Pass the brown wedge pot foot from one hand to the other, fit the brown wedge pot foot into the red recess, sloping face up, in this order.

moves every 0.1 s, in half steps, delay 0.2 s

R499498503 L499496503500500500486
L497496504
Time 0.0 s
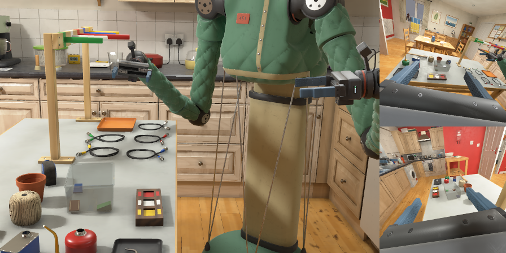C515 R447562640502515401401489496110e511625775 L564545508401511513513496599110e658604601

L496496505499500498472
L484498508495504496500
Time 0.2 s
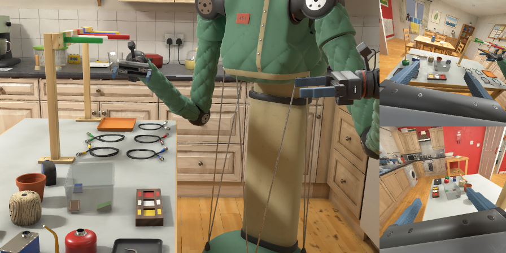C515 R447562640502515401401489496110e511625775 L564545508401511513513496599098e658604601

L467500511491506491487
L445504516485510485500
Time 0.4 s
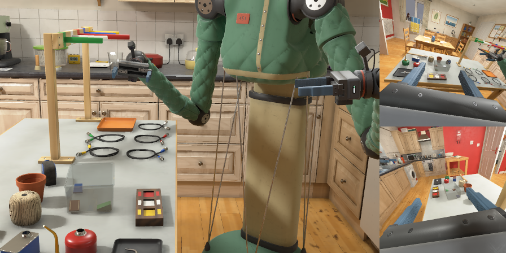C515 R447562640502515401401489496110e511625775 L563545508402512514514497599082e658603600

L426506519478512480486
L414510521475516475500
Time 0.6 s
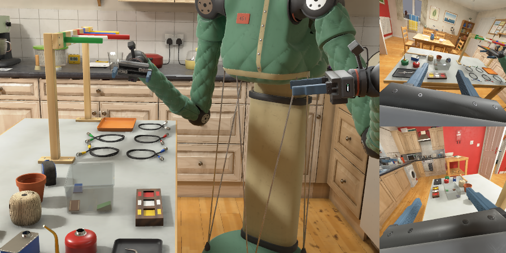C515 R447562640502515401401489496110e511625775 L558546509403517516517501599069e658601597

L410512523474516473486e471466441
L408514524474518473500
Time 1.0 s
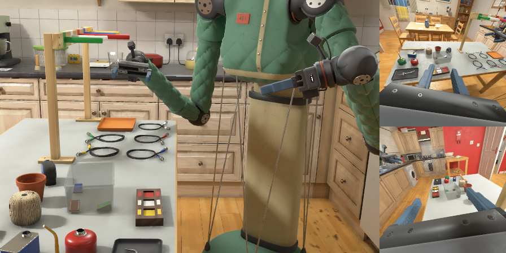C515 R447562640502515401401489496110e511625775 L539550513410538523529514595041e653595586

L409522521475516475486
L411524520475516475500
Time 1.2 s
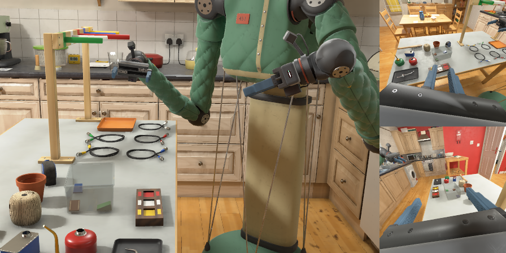C515 R447562640502515401401489496110e511625775 L530552515416548524537520591027e649591581

L409526521472516474487
L409528521472516474500
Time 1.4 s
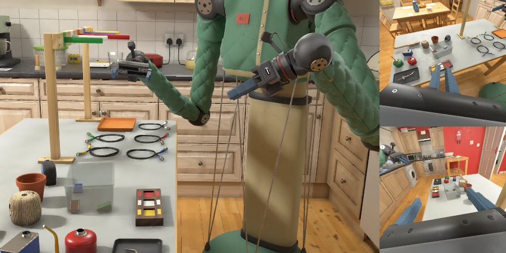C515 R447562640502515401401489496110e511625775 L521555517422557524544524587013e644588576

L411530520474516473500
L410532518474518473500
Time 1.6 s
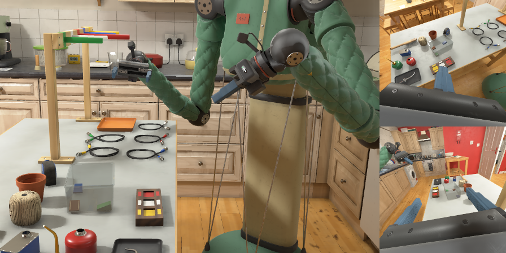C515 R447562640502515401401489496110e511625775 L511558519429567522551528581000e638584571

L410536518472518474500
L412538517472516474500
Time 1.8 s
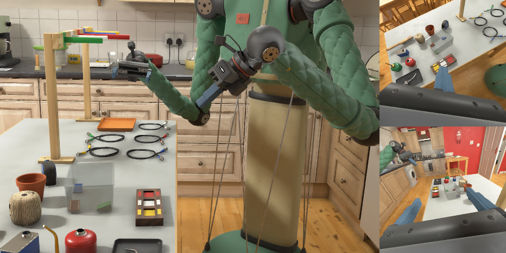C515 R447562640502515401401489496110e511625775 L502562520437575521559529575000e631581567

L411540520472516474500
L412540517475516475500
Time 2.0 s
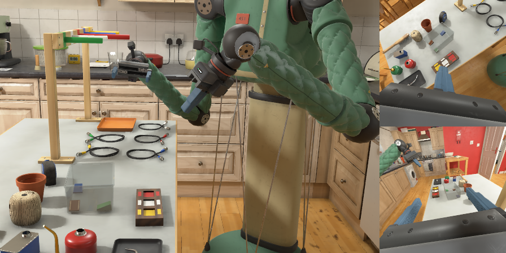C515 R447562640502515401401489496110e511625775 L493566522446582517566530568000e623578564

L412544517475516475500
L409546517472518474500
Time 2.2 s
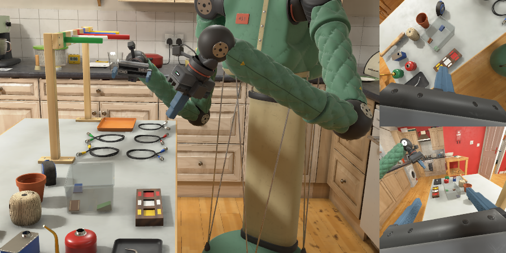C515 R447562640502515401401489496110e511625775 L484571523454588512573529562000e615575562

L412548517472516474500
L414548516473516476500
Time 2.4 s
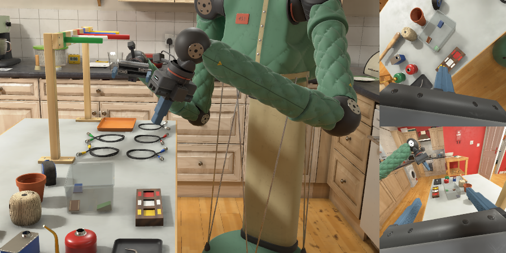C515 R447562640502515401401489496110e511625775 L474576525463593506579528554000e605571560

L413552515473516476500
L412554513472518474500
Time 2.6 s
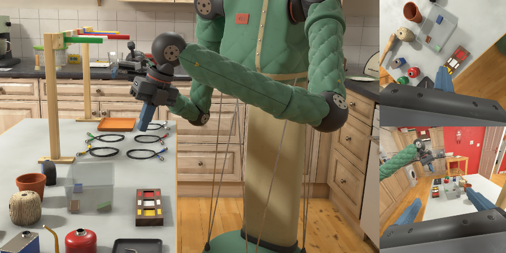C515 R447562640502515401401489496110e511625775 L465581526472596500585525547000e596569560

L413556515474516473500
L413558515473516476500
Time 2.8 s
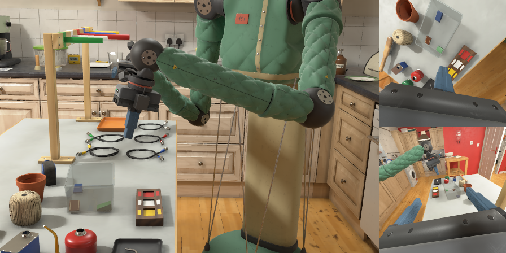C515 R447562640502515401401489496110e511625775 L456587527481598492590521539000e585566561

L413558515473516476500
L416558513473516476500e385462534
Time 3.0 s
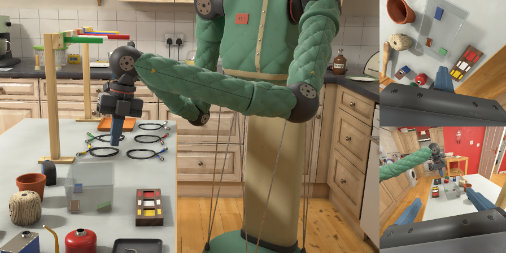C515 R446562640502515401401489496110e511625775 L447594529489598484593515533000e575563563

L419558514476516476500
L433550511481514481500
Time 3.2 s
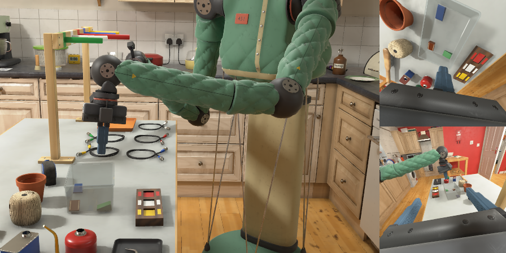C515 R446562640502515401401489496110e511625775 L438600530497597475596509526000e563559566

L447540510484512486500
L468524503488506490500
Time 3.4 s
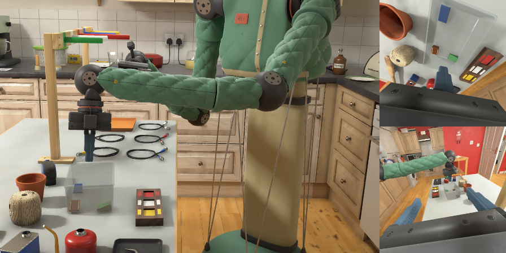C515 R446562640502515401401489496110e511625776 L430606531503595469598503520000e553556570

L484514504494504497500
L496504502497502499500
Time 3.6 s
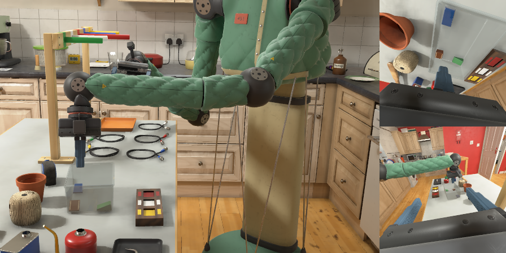C515 R446562640502515401401489496110e511625775 L426609531506593464598500518000e548555573

hold
hold
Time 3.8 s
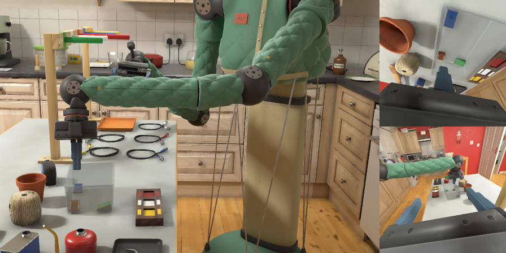C515 R446562640502515401401489496110e511625775 L425610531507593463599500517000e547555574

hold
L501496502
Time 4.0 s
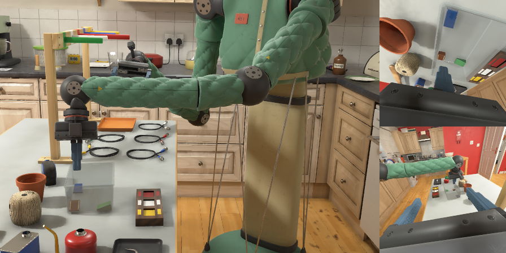C515 R447562640502515401401489496110e511625775 L425610531506593463599500517000e547555574

hold
L504494503
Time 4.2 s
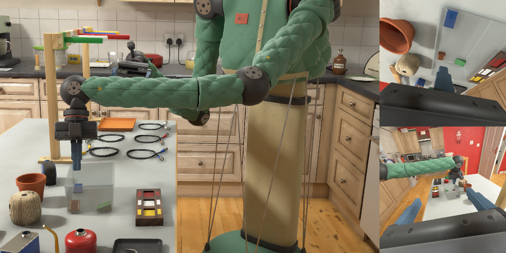C515 R446562640502515401401489496110e511625776 L425610532506593463599500517000e546555574

L505492502
hold
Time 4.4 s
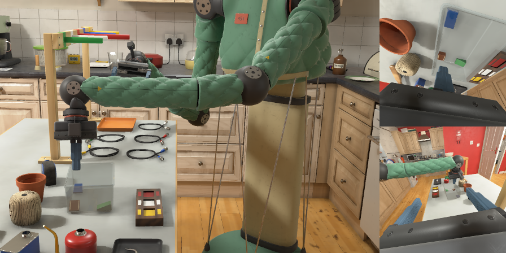C515 R446562640502515401401489496110e511625775 L425610532506593463599500517000e546555574

hold
hold
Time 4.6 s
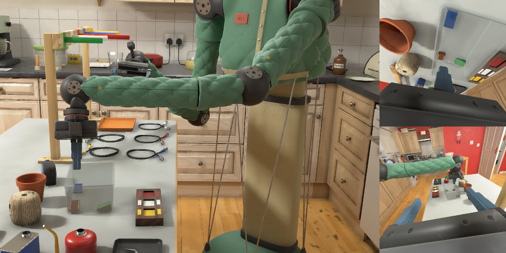C515 R447562640502515401401489496110e511625775 L425609532506593463599500517000e547555574

L504502498
L504510495
L506526486
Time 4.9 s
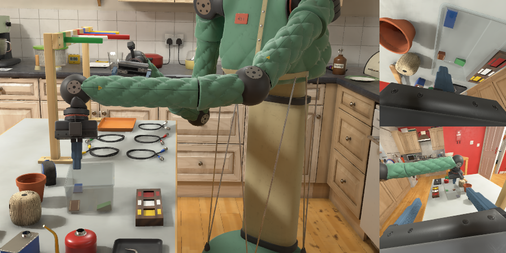C515 R446562640502515401401489496110e511625775 L425609532506593463599500517000e547555574

L506542477
L506556469
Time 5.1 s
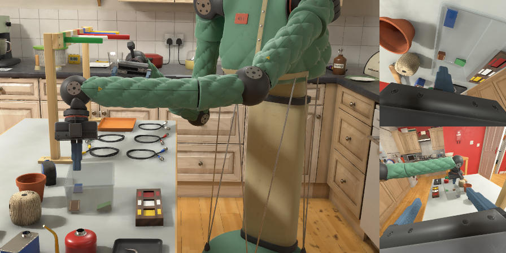C515 R446562640502515401401489496110e511625775 L425611531506593463599500517000e546555575

L506562469
L506554474e471496522
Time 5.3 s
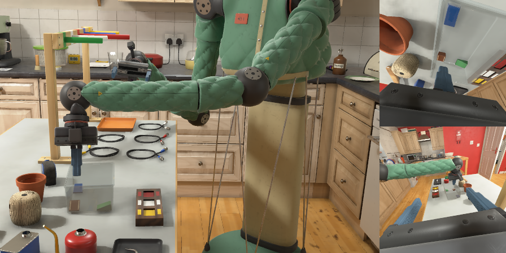C515 R446562640502515401401489496110e511625775 L425616528507593463599500517000e545556576

L507544478e470494520
L505528484
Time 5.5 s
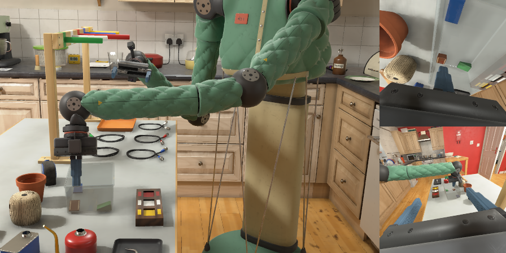C515 R446562640502515401401489496110e511625776 L426623525507593463599500517000e544557578

L507522492
L504512495
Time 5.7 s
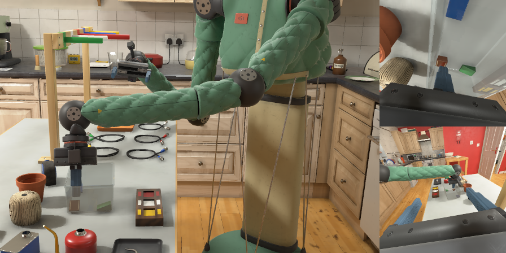C515 R446562640502515401401489496110e512625776 L426628523507593463599500517000e543557579

L504504498
L506504499
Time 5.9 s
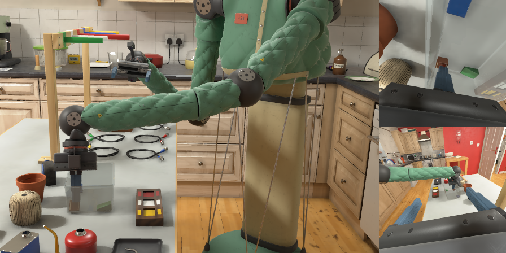C515 R446562640502515401401489496110e512625776 L426630522506593463599500517000e543557579

L510504502
L521504505
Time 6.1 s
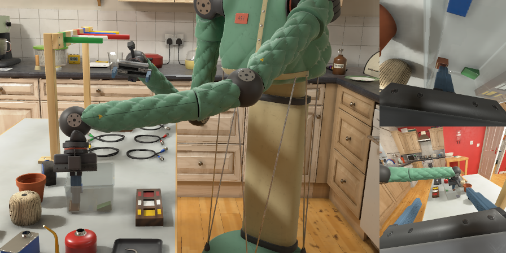C515 R447562641502515401401489496110e512625776 L426630522506593463599500517000e543557579

L530504509
L532504510
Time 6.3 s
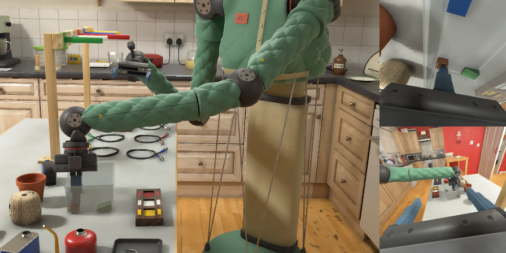C515 R446562640502515401401489496110e511625775 L427630522506593463599500516000e544558578

L528502510
L519498506
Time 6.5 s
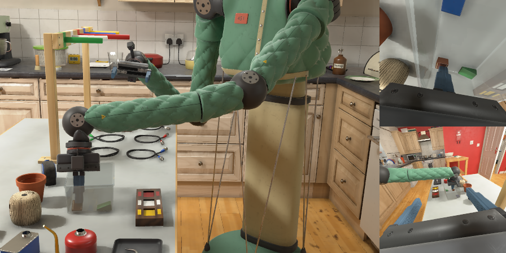C515 R446562640502515401401489496110e511625775 L429630523506593462599500516000e548560577

L509494504504498500537
L502488499512498501500
